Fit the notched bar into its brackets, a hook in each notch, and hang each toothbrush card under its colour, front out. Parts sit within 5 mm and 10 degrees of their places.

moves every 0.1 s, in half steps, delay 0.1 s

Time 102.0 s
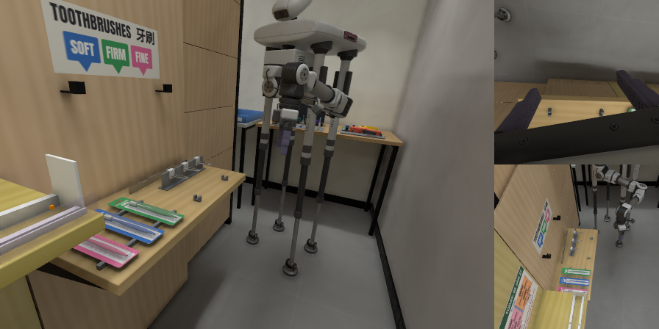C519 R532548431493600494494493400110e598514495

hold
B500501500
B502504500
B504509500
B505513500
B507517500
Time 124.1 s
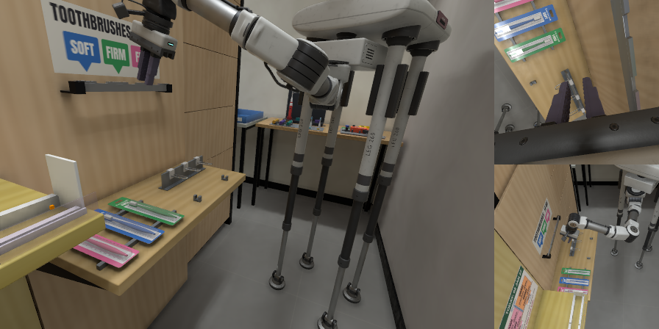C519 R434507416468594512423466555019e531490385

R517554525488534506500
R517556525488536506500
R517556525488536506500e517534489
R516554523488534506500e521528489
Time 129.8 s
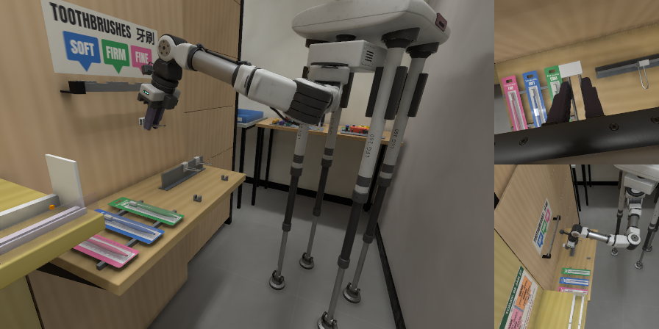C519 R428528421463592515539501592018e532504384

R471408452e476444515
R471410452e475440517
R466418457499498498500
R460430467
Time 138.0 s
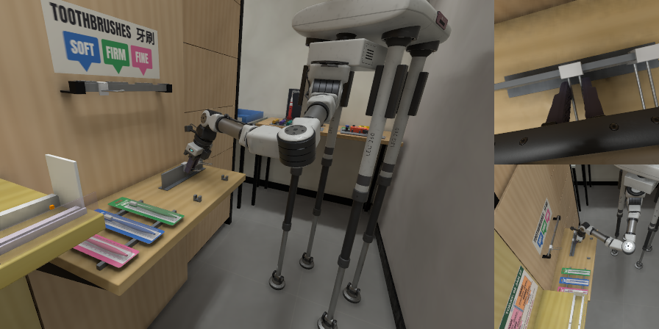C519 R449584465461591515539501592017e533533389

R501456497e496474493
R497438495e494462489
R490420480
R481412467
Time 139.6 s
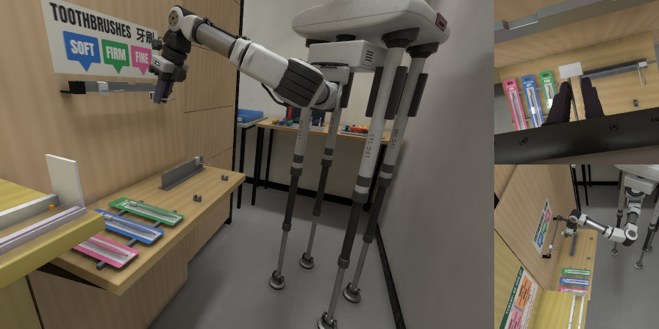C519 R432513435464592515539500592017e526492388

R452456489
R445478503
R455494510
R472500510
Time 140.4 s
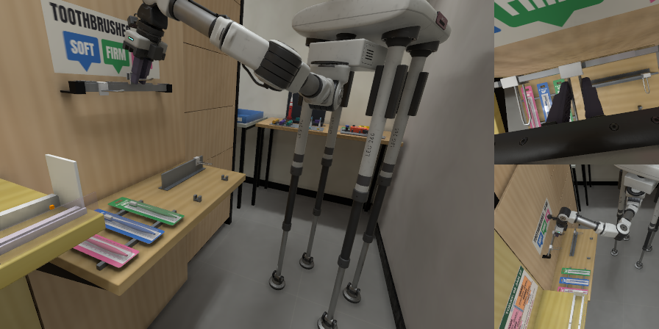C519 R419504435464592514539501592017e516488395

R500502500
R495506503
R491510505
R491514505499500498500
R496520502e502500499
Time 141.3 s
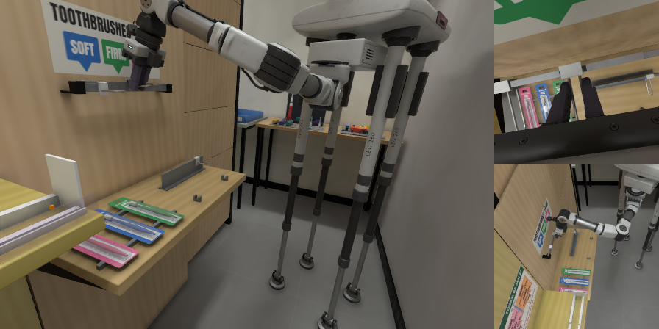C519 R418511435465593514539501592017e516491395

R500508500
R500504500
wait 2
R500500500500500500500
hold
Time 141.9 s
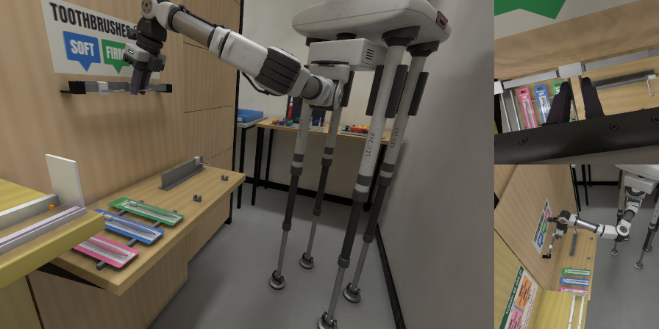C519 R418512436464592514539501592017e516491394

hold
hold
R500500500500500500518
hold
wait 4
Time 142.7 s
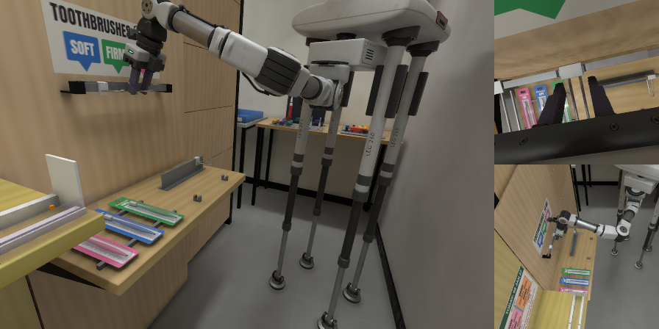C519 R418512436464592514539501592035e516491394

R504500498
R511502494
R524502490
R543498482
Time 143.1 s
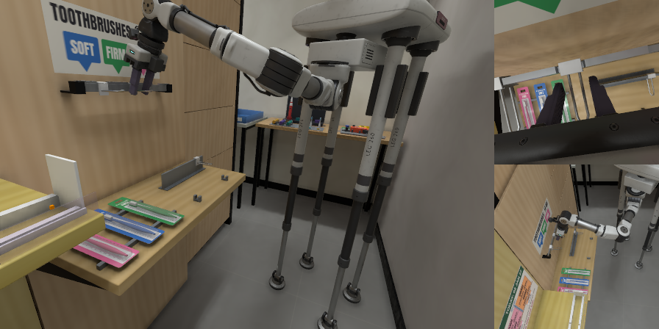C519 R422512434464592514539501592035e519492393

R560496476
R573496471e559506463
R576502477499500498500e567504463
R573514494
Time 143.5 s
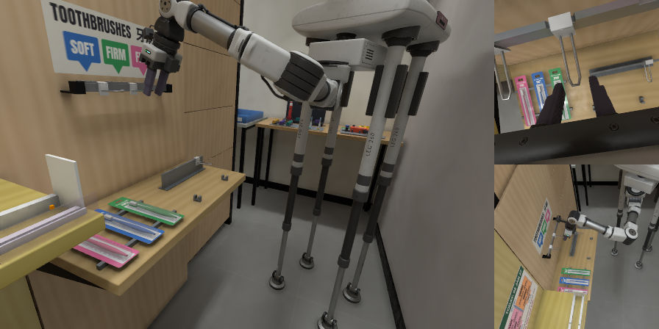C519 R435512429464592514538501592035e531494385

R564530514500500500500
R551546539
R541560558
R533566568
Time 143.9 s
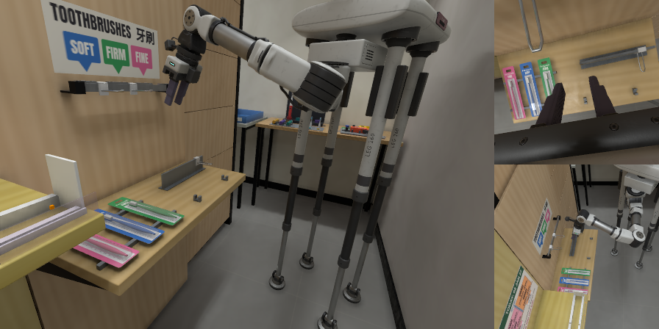C519 R448523438464592513538501592035e538500381

R532568571503500501500e501528497
R532566571
R532566571
R530568572
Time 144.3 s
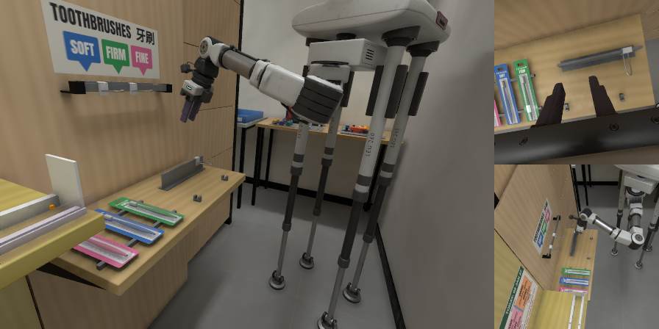C519 R455538453463592514538501592035e537507381

R530568572501500502500
R530566572
R532566571e475526513
R532566571
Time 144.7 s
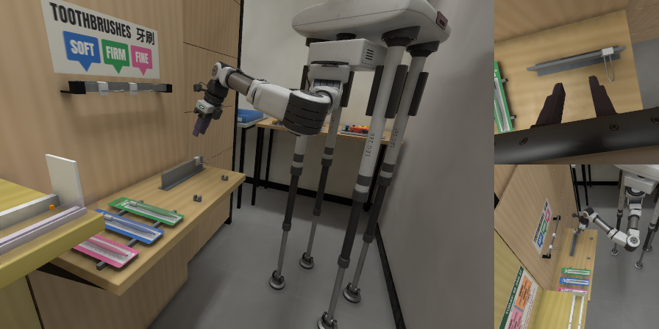C519 R462553469462592514538501593035e532514384

R526568568501500502500
R515572560
R504570547
R494566532e479530520
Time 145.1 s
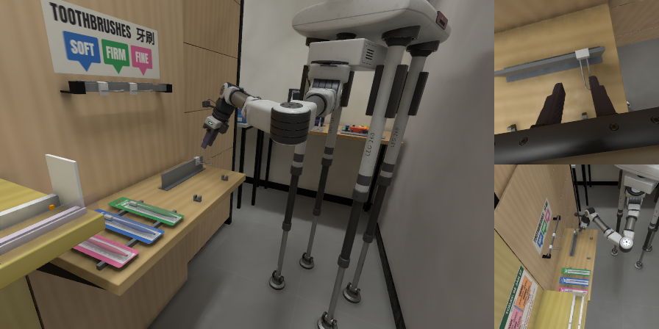C519 R464566480461591515538501593035e525522390

R488554520
R488538511
R493522504
hold
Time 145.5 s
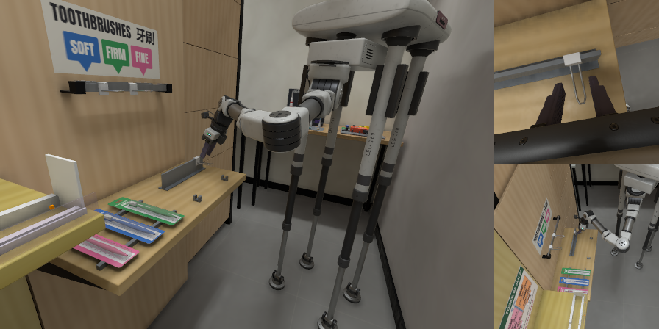C519 R462575483461591515538501592035e523526392

hold
hold
R498500501
hold
R496508502
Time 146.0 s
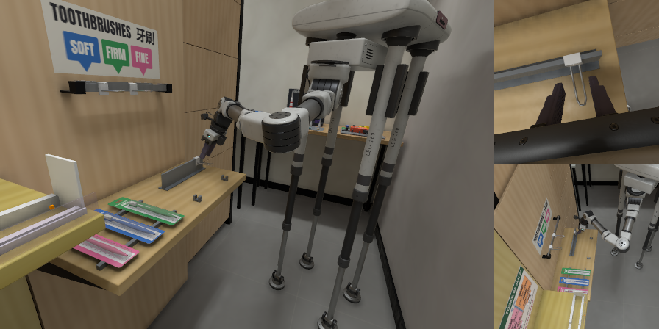C519 R462575483461591515538501592035e523526392

R493516504
R486528507501502502500
R481540507
R485538506
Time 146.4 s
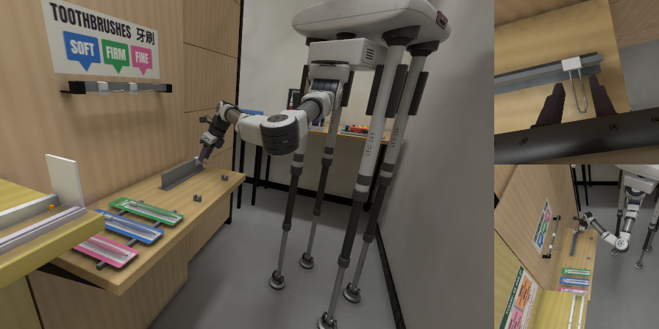C519 R459582484461591515539501592035e522530394

R488528504
R492514502
R498504501
hold
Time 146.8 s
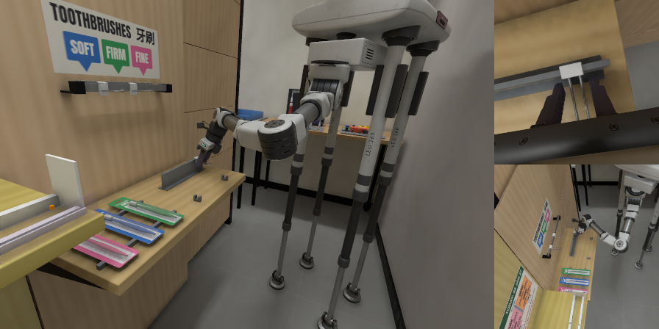C519 R458585485461591515539501592035e522532395

R500500500500500500479
hold
hold
hold
hold
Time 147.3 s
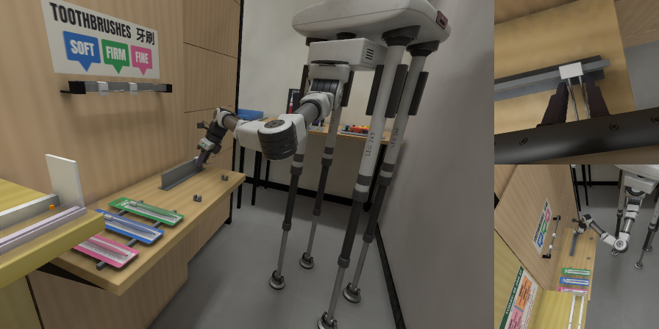C519 R457585485461591515539501592018e522532395

hold
R500496500e496490497
R500486500
R500472500
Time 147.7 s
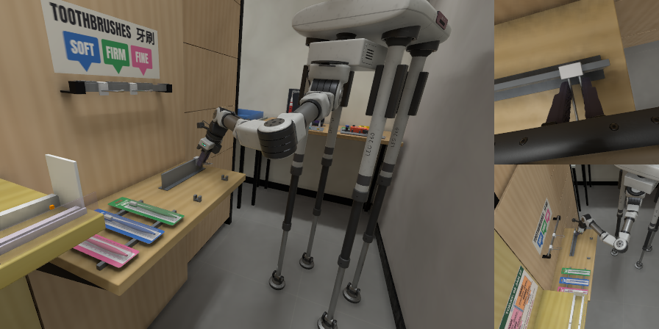C519 R457583485461591515539501592017e521530395

R500452500
R496434493
R489418479499500498500e498454488
R483410466e502444483
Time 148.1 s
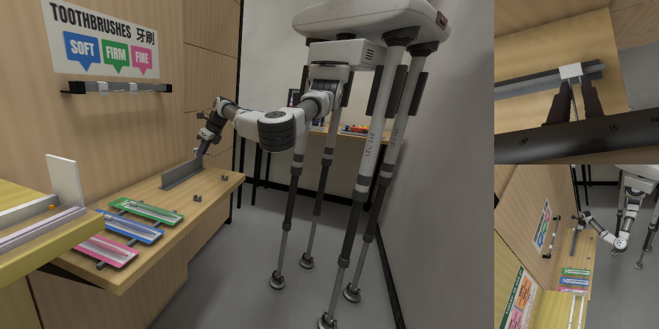C519 R456570483461591515539501592017e520523393

R475406461e507448483
R474406459499500498500e505452488
R474406459e507450487
R475408456499500498500e506450490
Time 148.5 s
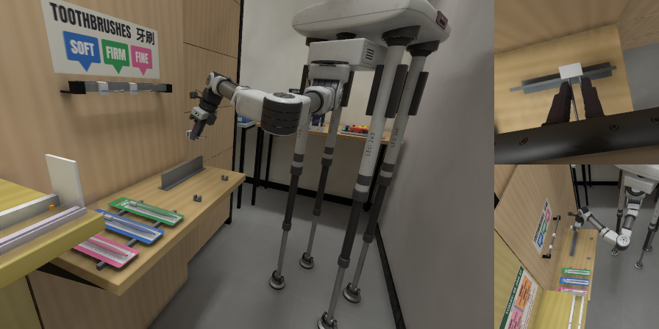C519 R451547473462591515539501592017e521512390

R474406457e505448493
R474406459
R474406459499500498500
R476408458
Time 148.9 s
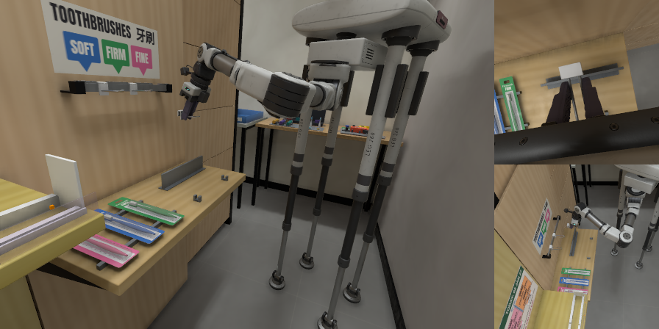C519 R445526464464592515539501592017e522502389

R474406459
R474410462e496448509
R468420469499500498500
R460438480
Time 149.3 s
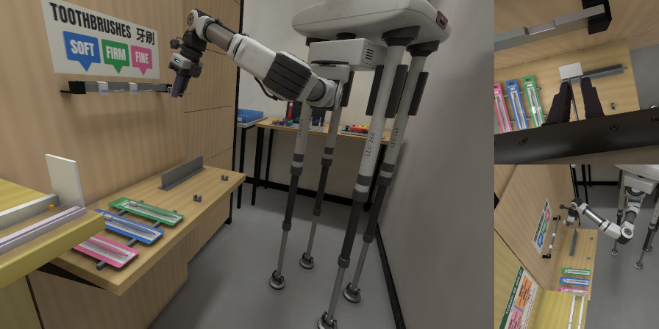C519 R439508456465592515539500592017e521491391

R449464497
R447484507
R460496509
R477500507
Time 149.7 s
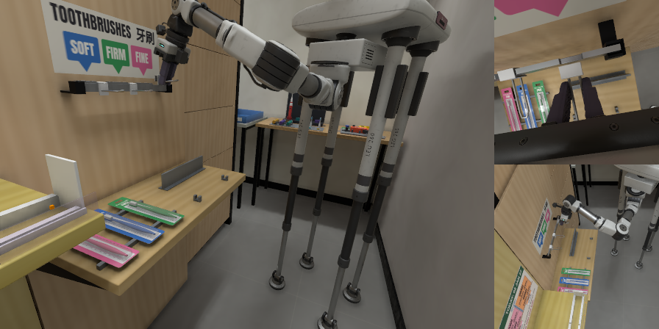C519 R430504457465593514539500592017e514488397

R491502505
hold
hold
hold
R494504501
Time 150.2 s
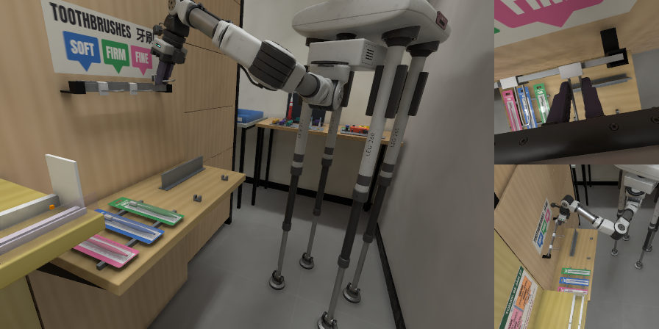C519 R429505458465592514539501592017e513488398

R488508504499500503500
R491516505
R498520501
R498522501e503504496
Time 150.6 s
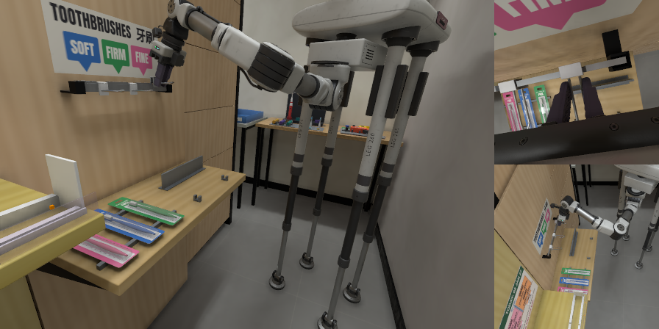C519 R427507459463592514539502592017e513490398

R500522500
R500520500
R500518500
R500510500
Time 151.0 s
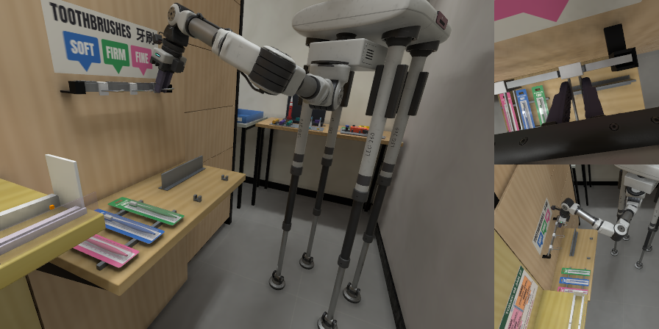C519 R427512459463592514539501592017e514491397

hold
hold
R500502500499500498518
hold
hold
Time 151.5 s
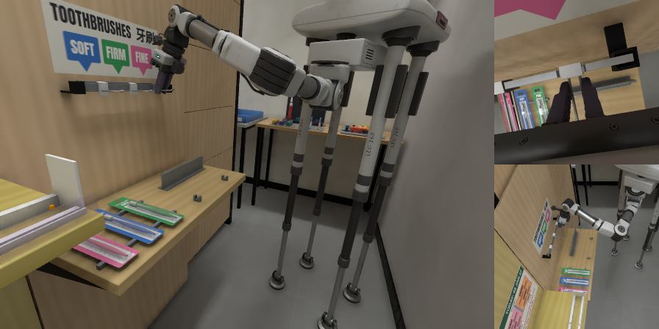C519 R427512459463592514539501592017e514491397

hold
hold
hold
R505500497
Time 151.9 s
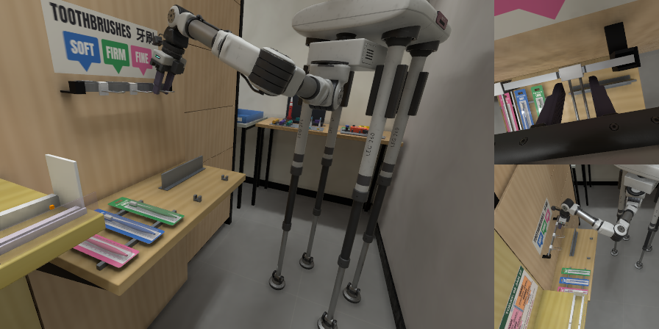C519 R427512459464592514539502592035e514492397

R514500493
R531498486
R550496479
R567496472e552506462
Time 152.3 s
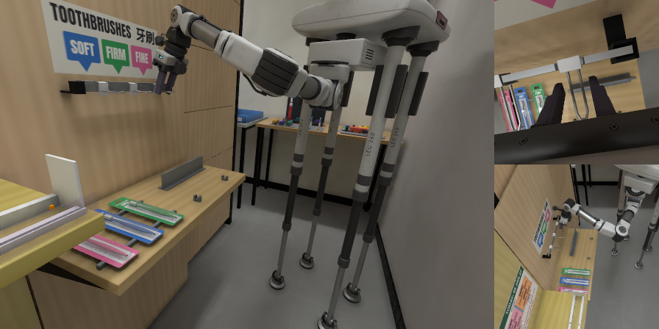C519 R434512456464592514539502592035e518493393

R576496465e562506459
R569504455e567514459
R551518442
R525534431500500500528
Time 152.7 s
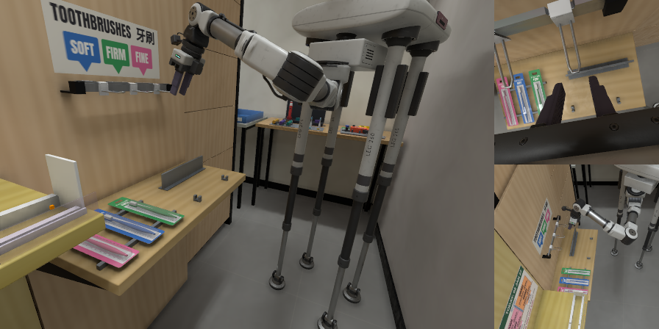C519 R448513446463592514539502592035e532496384

R497546420
R481554415
R475558412498500501500e532532488
R475558412496500502500e525530492
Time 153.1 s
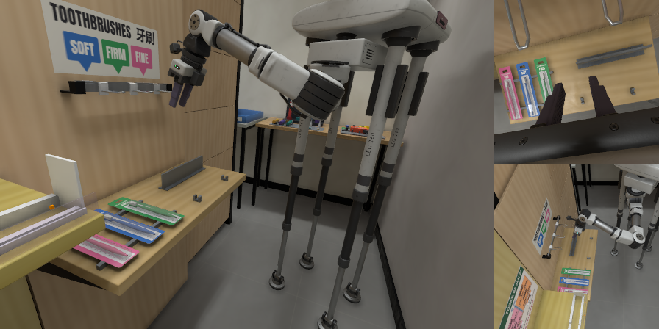C519 R446523430464592514539502592048e541505380

R475556412e518532495
R473558413e514530497
R473556413498500501500
R475558412496498502500
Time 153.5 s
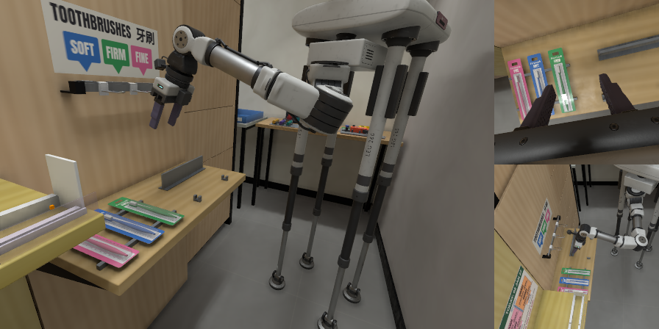C519 R440535411463592513539503592063e544512379

R473556413
R473556413496500502500
R474556414
R473556413e488514506
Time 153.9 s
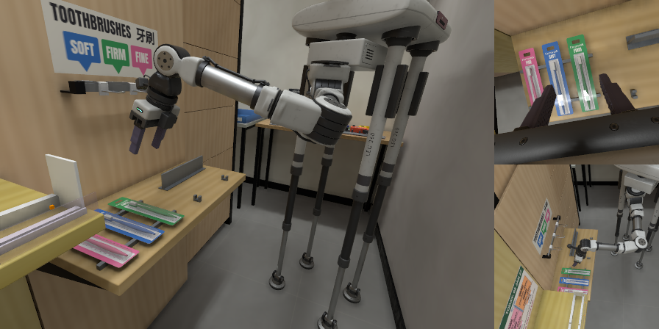C519 R435548392462592511539505592063e544518380

R473556413498498501500e484512508
R473556413497498504500e480510508
R473558413
R472558420496500502500
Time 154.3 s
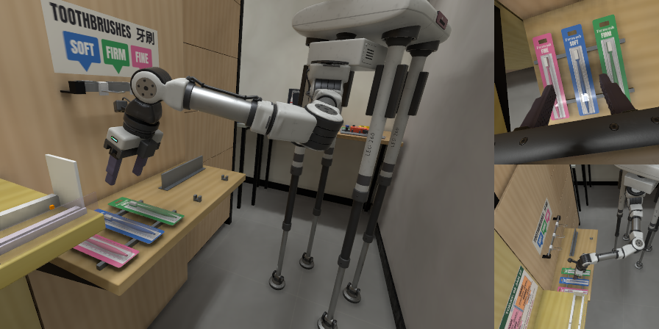C519 R428562370461592510539506592063e539520382

R470562432
R468566451
R468566474
R473552491
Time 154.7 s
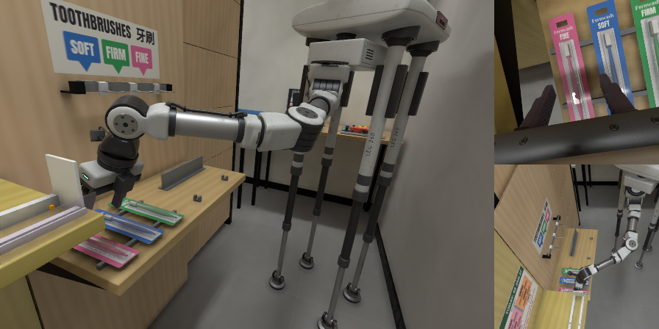C519 R422576359461592510539507592063e528524388

R482534500
R489518501
hold
hold
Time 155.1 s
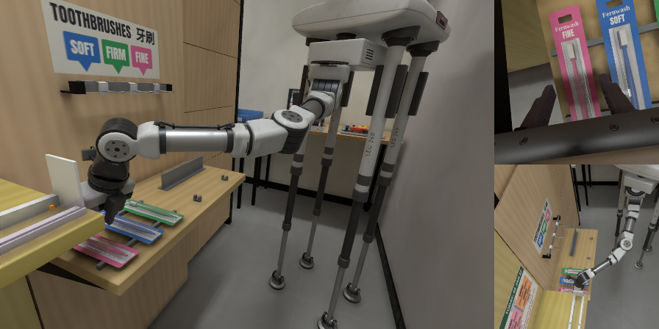C519 R419581359461592509539507592063e525526391

hold
hold
R495510503
R488520504
R482534505
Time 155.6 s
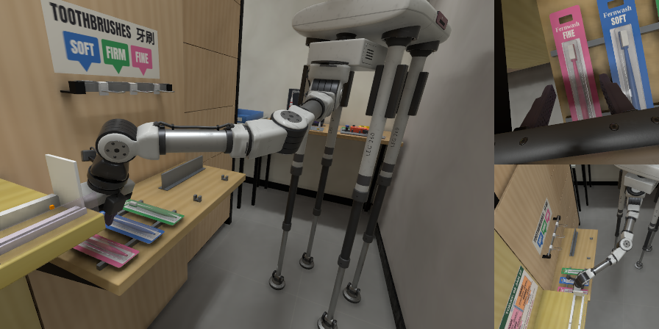C519 R418583360461591509539508592063e524526392

R480542506
R483538506
R488526504
R494512501
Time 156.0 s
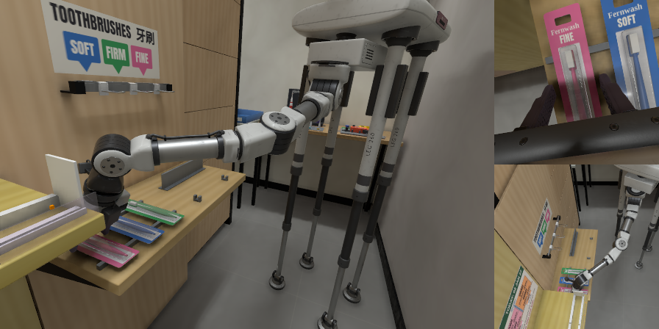C519 R415590361461591509539507592063e518528396

hold
hold
R500500500498500501488
R500500500
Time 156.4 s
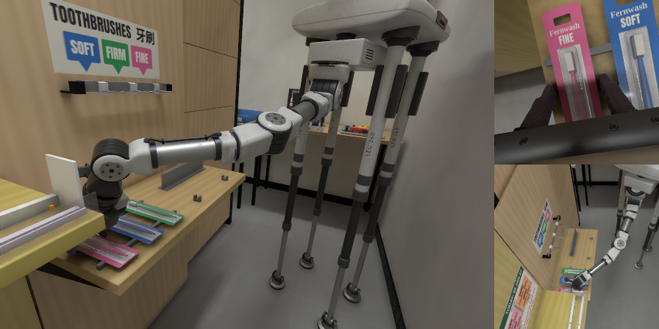C519 R414591361460591509539508592063e518528397

hold
hold
hold
hold
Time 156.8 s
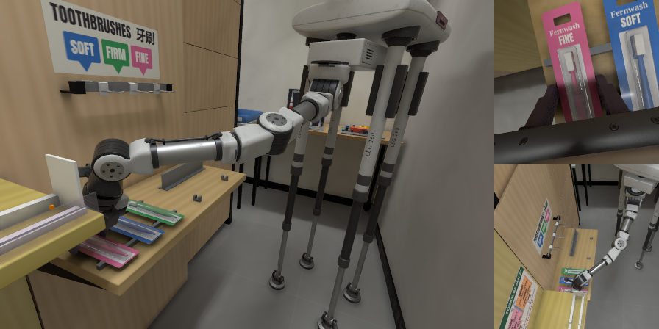C519 R414591361460591509539508592053e518528396

R500498500
R504490498
R508478498
R514460502502500504500e535490471
R521448510504500507500e554492461
